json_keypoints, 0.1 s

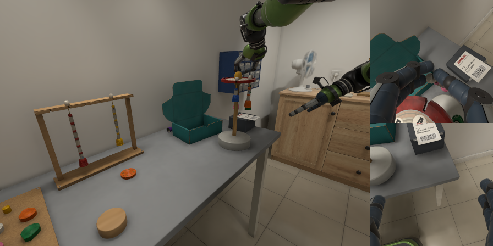R 329 -441 168, 70 -13 -70, -19 -98 0, 126, tips 0 -75 146, 12 74 147, -12 74 147. L 587 -365 335, 64 -32 -70, -71 -61 -37, 3, tips 0 12 146, 12 -5 146, -12 -13 147. Base. Camera 171 430 396, 67 -66 -35, -71 -70 -4
{"right": {"points": [245.8, -424.7, 252.5, 343.2, -368.9, 168.1, 315.7, -512.3, 167.8], "thumb": [0.0, -74.9, 145.6], "index": [11.5, 73.6, 146.7], "middle": [-11.5, 73.7, 146.7]}, "left": {"points": [510.4, -326.4, 418.7, 578.7, -371.8, 330.3, 595.3, -357.5, 338.9], "thumb": [0.0, 11.5, 145.9], "index": [11.5, -5.0, 145.6], "middle": [-11.5, -13.1, 147.3]}, "base": [0.0, 0.0, 0.000]}

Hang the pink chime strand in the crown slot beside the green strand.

{"right": {"points": [245.9, -424.6, 252.4, 343.4, -368.8, 167.9, 315.9, -512.3, 167.8]}, "left": {"points": [499.5, -307.9, 420.7, 569.1, -352.1, 332.9, 583.2, -340.0, 340.2], "thumb": [0.0, 8.6, 145.1], "index": [11.5, -5.4, 145.7], "middle": [-11.5, -7.3, 145.3]}, "base": [0.0, -0.1, 0.000]}
